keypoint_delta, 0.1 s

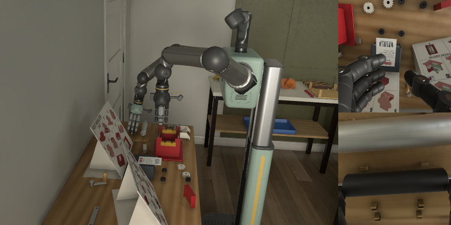R -179 857 2037, -17 99 1, -1 1 -100, 126, tips 0 -79 143, 23 85 142, 0 78 144, -23 87 141. L -4 602 1492, 1 100 1, -4 1 -100, 27, tips 0 23 145, 23 -21 147, 0 -21 147, -23 -22 147. Base. Camera 909, 2 35 94, 100 -6 0

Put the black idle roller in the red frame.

R506457492500500495500499504t500538509i500496502m500440506r500497502 L500500500501499505500499496t500499499i500500500m500500500r500500500 B500500500
